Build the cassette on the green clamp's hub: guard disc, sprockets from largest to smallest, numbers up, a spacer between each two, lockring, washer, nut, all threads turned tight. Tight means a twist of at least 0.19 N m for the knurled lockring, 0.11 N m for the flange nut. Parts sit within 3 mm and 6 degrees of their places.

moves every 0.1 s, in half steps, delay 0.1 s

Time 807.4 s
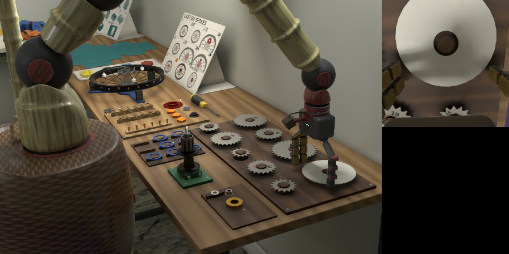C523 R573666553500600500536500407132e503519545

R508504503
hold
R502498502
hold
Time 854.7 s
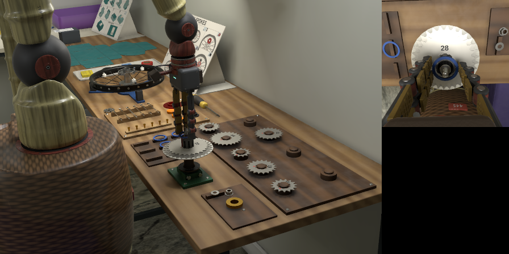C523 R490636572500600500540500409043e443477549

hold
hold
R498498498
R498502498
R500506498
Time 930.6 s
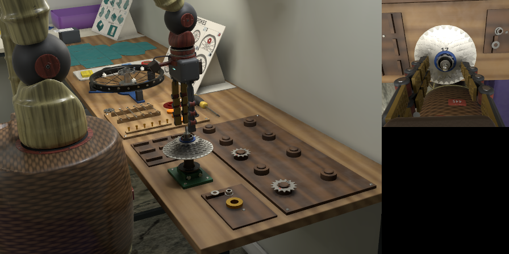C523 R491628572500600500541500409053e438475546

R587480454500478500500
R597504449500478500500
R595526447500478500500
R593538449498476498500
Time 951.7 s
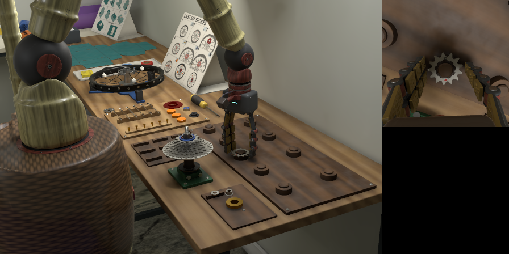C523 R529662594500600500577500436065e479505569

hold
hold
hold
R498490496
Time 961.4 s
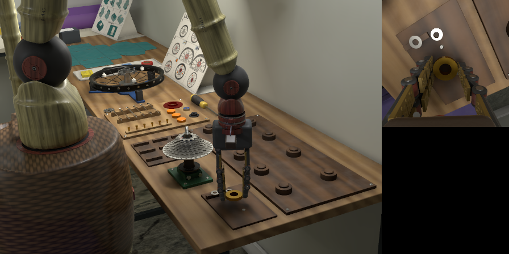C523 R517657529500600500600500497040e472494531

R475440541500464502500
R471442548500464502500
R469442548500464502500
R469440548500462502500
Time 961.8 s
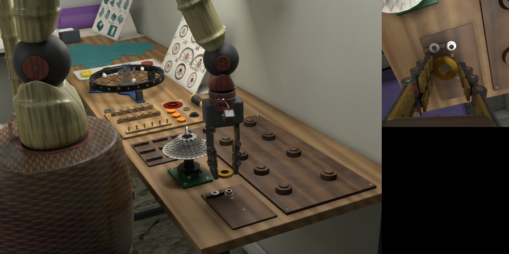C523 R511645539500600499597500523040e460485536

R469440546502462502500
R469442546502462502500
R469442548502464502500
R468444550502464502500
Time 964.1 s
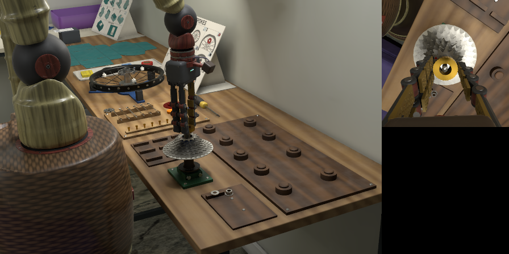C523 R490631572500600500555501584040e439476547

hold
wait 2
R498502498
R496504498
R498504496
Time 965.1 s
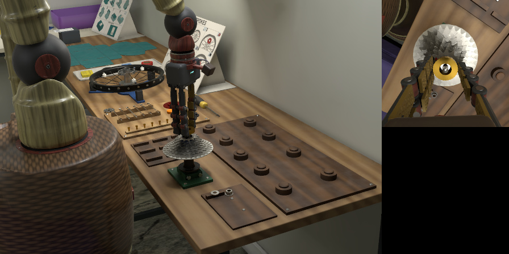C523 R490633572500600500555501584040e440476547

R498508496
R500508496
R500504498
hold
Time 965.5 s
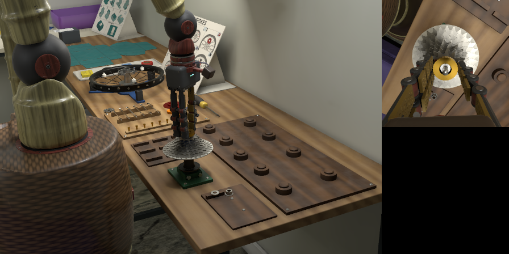C523 R490635572500600500555501584040e441477548

hold
R500498498500546500500
R500498498500592498500
R500498498500612498500
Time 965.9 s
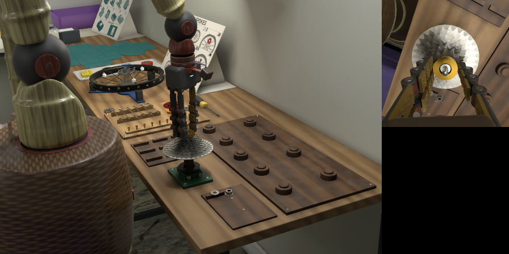C523 R490635572500600500571501570040e441477548

R500498498500612500500
R500498498500614500500
R500498498500614500500
R500498498500614500500
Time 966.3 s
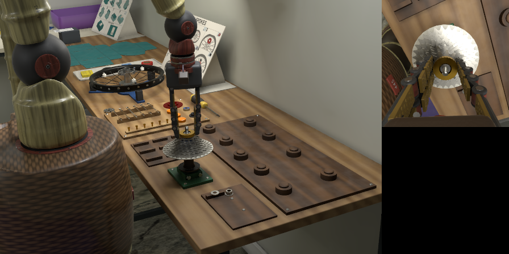C523 R490635572500600500599500485040e441477548

R500498498500614498500
R500498498500614498500
R500496498500614500500
R500496496500616500500
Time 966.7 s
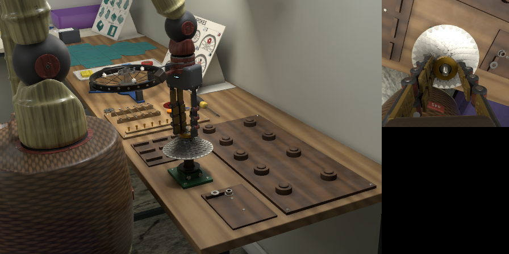C523 R490635572500600500564500423040e441477548

R500496496500614498500
R498496498500614498500
R498496498500614498500
R498496498500614500500
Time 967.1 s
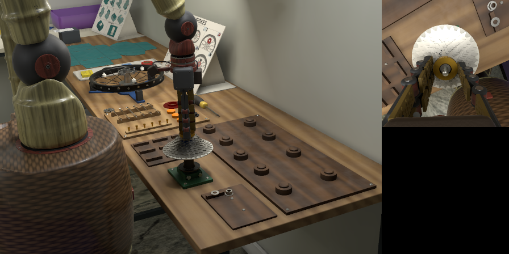C523 R490635572500600500487500401040e441477548

R498496498500614500500
R498496498498614500500
R498496498498614500500
R498496498500614500500
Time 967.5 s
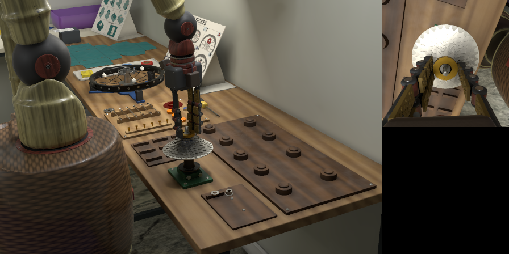C523 R490635572500600500418500443040e441477548

R498496498500614500500
R498496498500614500500
R498496498500614500500
R498496498500614500500
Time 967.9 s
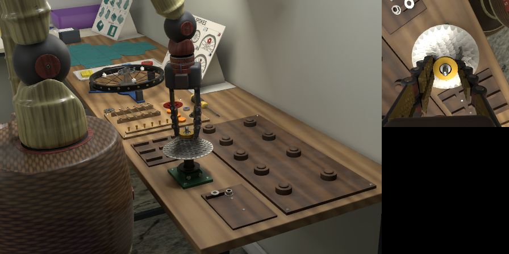C523 R490635572500600500402500521040e441477548

R500496498500608500510
R500496498500568500509
R500496498500526500500
hold
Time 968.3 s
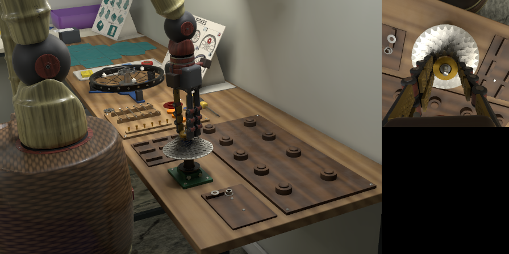C523 R490635572500600500433500574045e441477548

hold
hold
R498498498500492500500
R498498498500454500500
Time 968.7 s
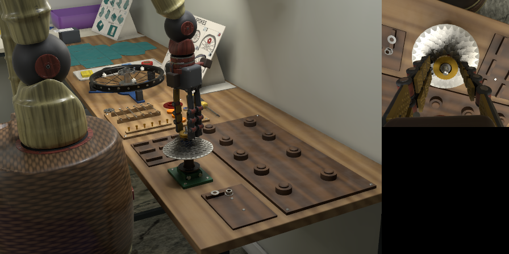C523 R490635572500600500431500573049e441477548

R498498498500414500500
R500498496500392500500
R500498496500388500500
R500496496502386500500
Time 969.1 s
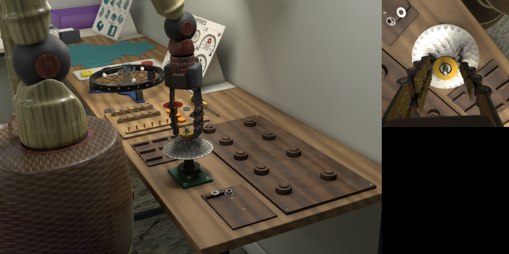C523 R490635572500600499401500511049e441477548

R498496498502386502500
R498496498500388500500
R500498498500388500500
R500498498500388500500
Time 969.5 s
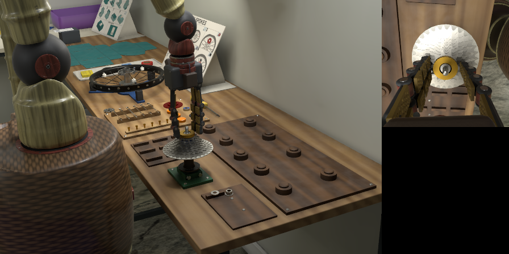C523 R490635572500600500424500435049e441477548

R500498498500388500500
R498496498500386500500
R498496496500386502500
R500498496502388502500
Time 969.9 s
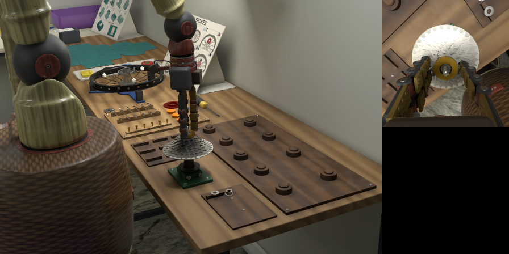C523 R490635572500600500486500401049e441477548

R500498498502388500500
R498498498500388500500
R498496498500386500500
R498498498500388500500
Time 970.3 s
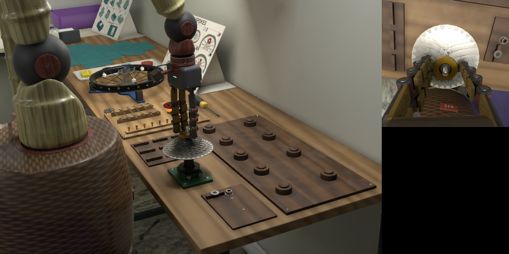C523 R490635572500600500563500422049e441477548

R500498498502388500500
R498498498502388500500
R500496498500386500500
R498496496500386500500
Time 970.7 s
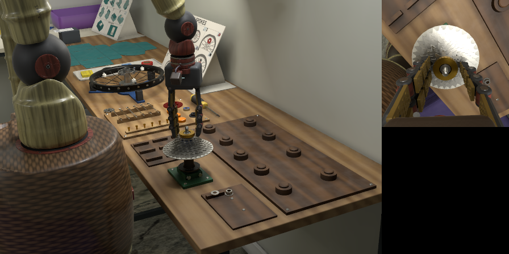C523 R490635572500600500600500503049e442477548

R498496498500388500500
R498498498502388500500
R500498498502388500500
R500498496500388500500
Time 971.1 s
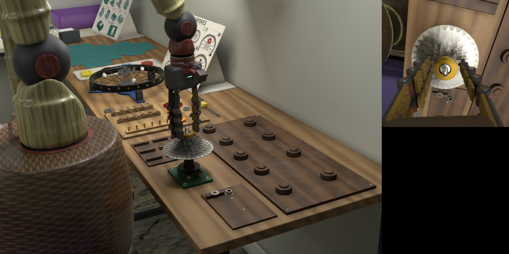C523 R490635572500600500566500575049e442477548

R500496496500386500460
R498496498500386500460
R498496498502396500460
R498498496502434500500
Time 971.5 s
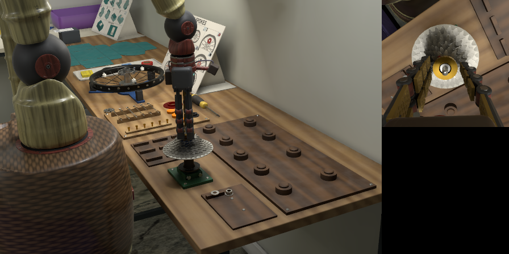C523 R490635572500600500492500600049e441477548

R500498496500474500500
R500498498500496500460
R500496498500500500460
R498496498500500500490
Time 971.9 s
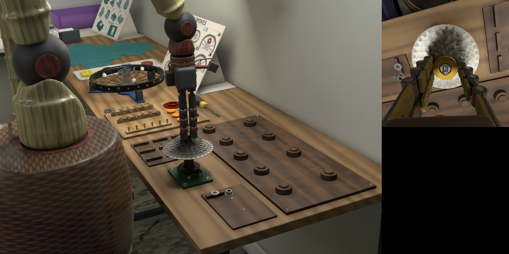C523 R490635572500600500480500598040e442477548

R498496498500500500490
R498496498500502500490
hold
hold
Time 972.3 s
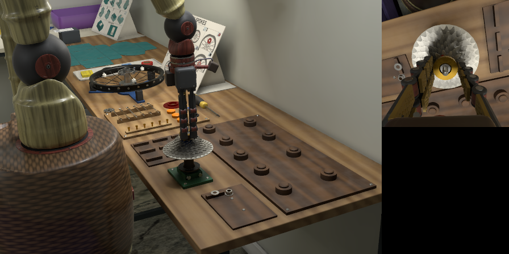C523 R490635572500600499481500598040e441477548

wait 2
R498496498500544500500
R498496498500590500500
R498496498500612500500
R498496498500614500500
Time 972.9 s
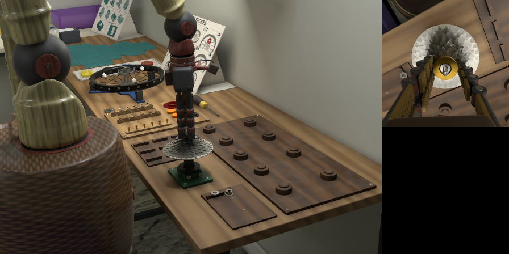C523 R490635572500600500521500598040e441477548

R500496498500614500500
R500496498500614500500
R500496498500614500500
R500498498500614500500
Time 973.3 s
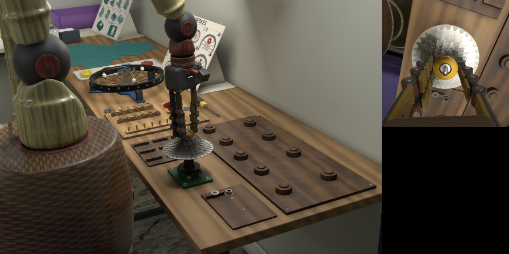C523 R490635572500600500581500559040e442477548

R500496498498612500500
R500496498498612500500
R500496498500612500500
R500496498500614500500
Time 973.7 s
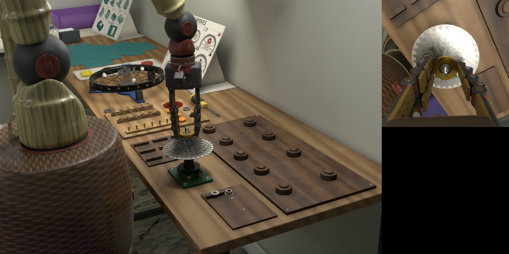C523 R490635572500600500596500472040e442477548

R500498498500614498500
R500498498500612498500
R500496498500612498500
R500496498500612498500
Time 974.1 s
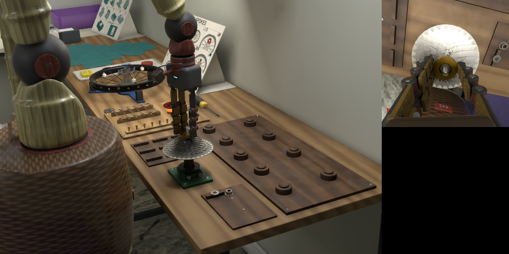C523 R490635572500600500545500411040e442477548

R500496498500614500500
R500496498498614500500
R500496498498612500500
R500496498498612498500
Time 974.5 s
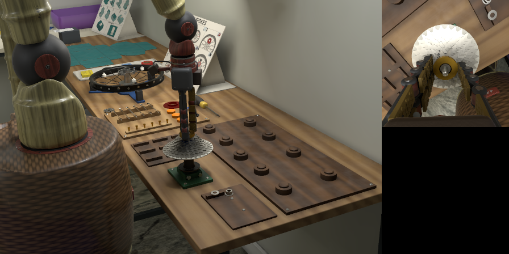C523 R490635572500600500465500406040e442477548

R500496498498612498500
R500496498500614500500
R500496498500614500500
R500496498500612500500
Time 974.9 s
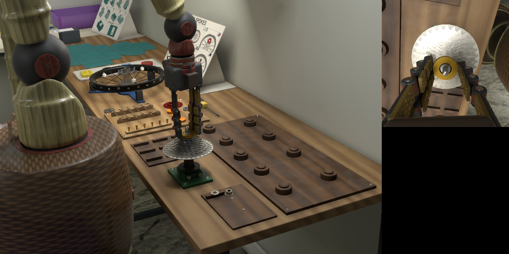C523 R490635572500600500408500462040e442477548

R498496498500612500500
R498496498500614500500
R498496498500614500500
R498496498500606500510
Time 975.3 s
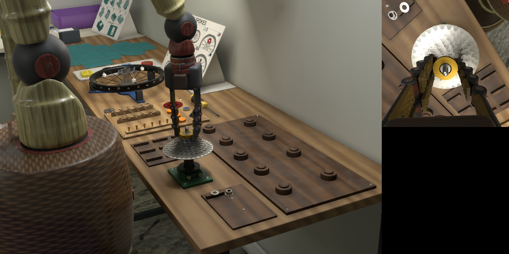C523 R490635572500600500405500531040e442477548

R498496498500566500509
R498496498500526500500
hold
hold
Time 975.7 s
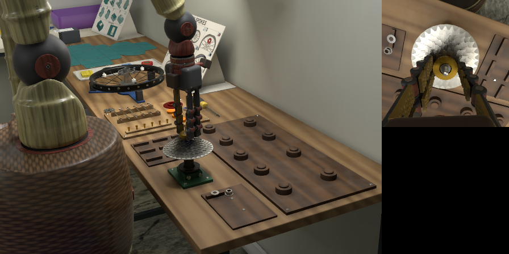C523 R490635572500600500432500574040e442477548

hold
R500498496500492500500
R500498496500454500500
R500498496500412500500
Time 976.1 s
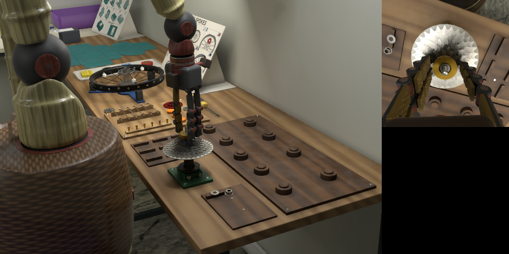C523 R490635572500600500431500572049e442477548

R498498498500392500500
R498498498500388500500
R498498498500386500500
R500496496500386500500
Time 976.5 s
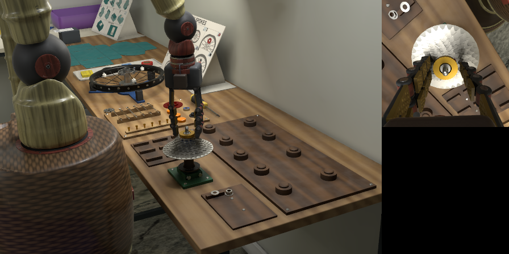C523 R490635572500600500400500500049e442477548

R500496496502388500500
R500496498502388502500
R498498498500388502500
R500498498500388500500
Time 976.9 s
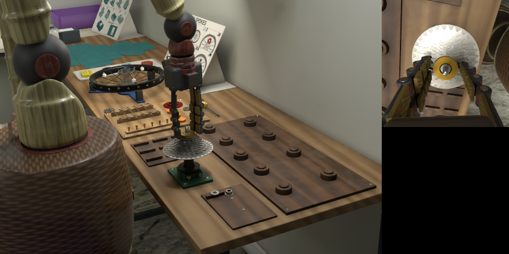C523 R490635572500600500432500427049e442477548

R500498498500386500500
R500496498502386500500
R498496498502388500500
R498496496500388500500
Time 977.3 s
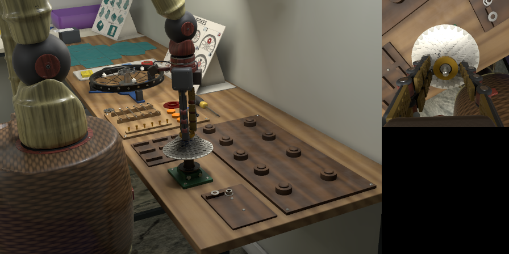C523 R490635572500600500507500400049e442477548

R498498496500388500500
R500498498500388500500
R500498498502388500500
R500498498502386500500
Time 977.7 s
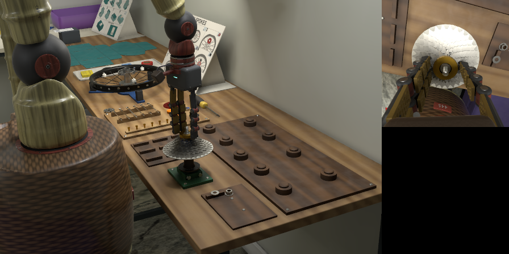C523 R490635572500600500571500429049e442477548

R498496498500386500500
R498496498500388500500
R498496498500388500500
R500498498502388500500
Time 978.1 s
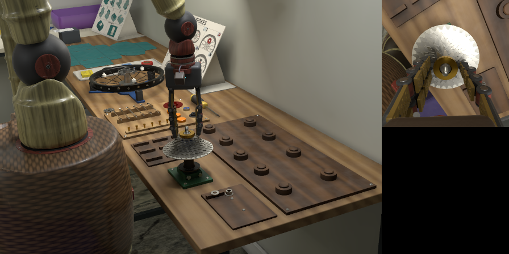C523 R490635572500600500599500514049e442477548

R500498498502386500500
R498498496500388500500
R498496496500388500500
R498496498502388500460
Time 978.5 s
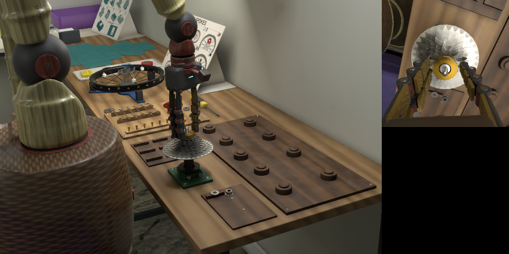C523 R490635572500600500565500576049e442477548

R500498498502386500460
R500498496500394500460
R500498496500432500500
R498496498500474500465
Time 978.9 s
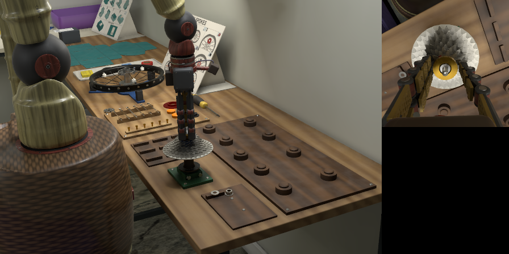C523 R490635572500600500484500599041e442477548

hold
R498496498500502500490
R498496498500502500490
R498496498500500500490
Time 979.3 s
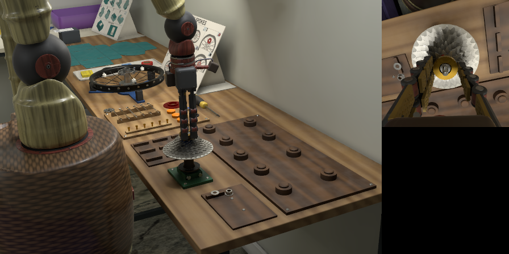C523 R490635572500600500480500598040e442477548

hold
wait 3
R498496498500546500500
R498496498500592500500
R498496498500612500500
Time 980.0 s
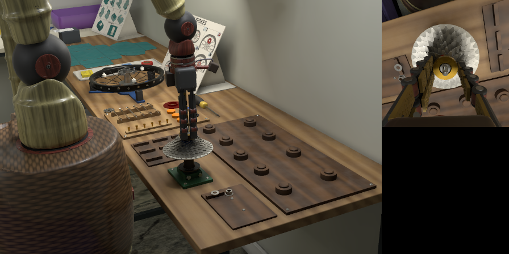C523 R490635572500600500491500600040e442477548

R498496498500614500500
R498496498500614500500
R498496498500614500500
R498496498500616500500
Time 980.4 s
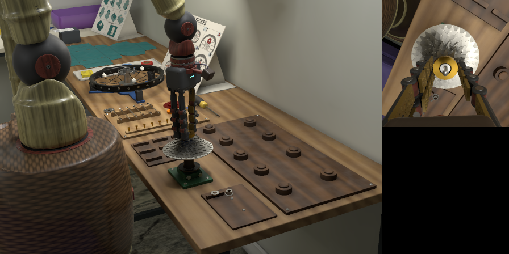C523 R490635572500600500573500568040e442477548

R498496500500616500500
R500496500500614500500
R500496500500614500500
R500496500500614500500
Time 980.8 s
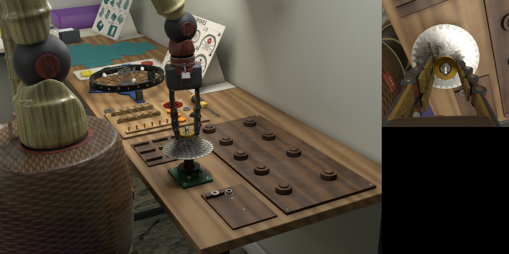C523 R490635572500600500600500503040e442477548

R500496498500614500500
R500496498500614498500
R500496498500614498500
R500496498500614498500
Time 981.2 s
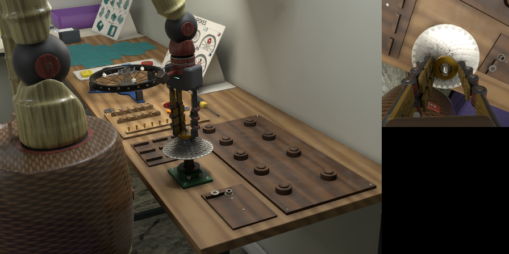C523 R490635572500600500570500429040e442477548

R500496498500614500500
R500496498500612500500
R500496498498612500500
R500496498498614498500
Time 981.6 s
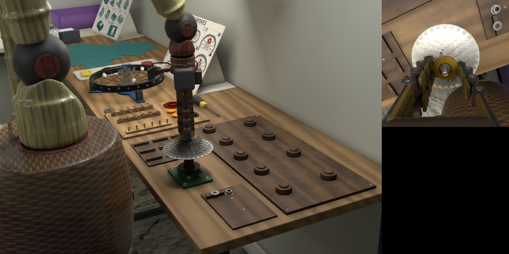C523 R490635572500600501485500401040e442477548

R500498498498614498500
R500498498500612500500
R500498496500612500500
R500498496500614500500
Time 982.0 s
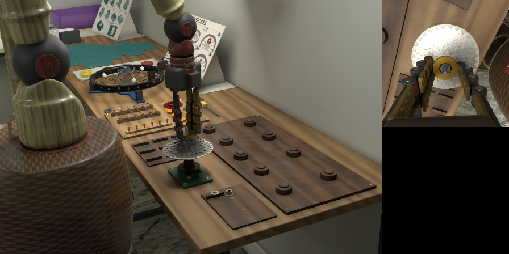C523 R490635572500600500424500435040e442477548

R500498496500614500500
R500498496500614500500
R498496496498612500500
R498496496498612500500
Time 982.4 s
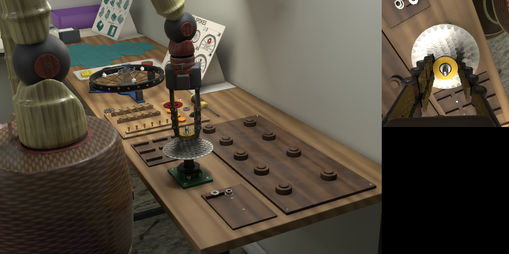C523 R490635572500600500402500522040e442477548

R498498496500606500510
R498496496500568500509
R498496498500526500500
hold
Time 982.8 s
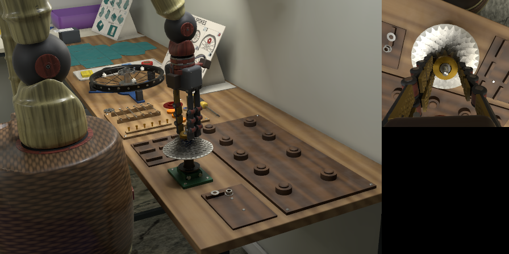C523 R490635572500600500431500573041e442477548

hold
hold
R500498496500492500500
R500498496500454500500
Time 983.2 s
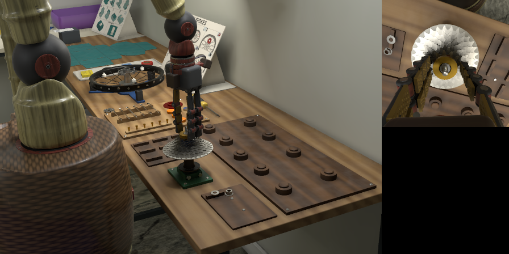C523 R490635572500600500432500573049e442477548

R500498496500414500500
R498498498500392500500
R498496498500388500500
R498496498502386500500
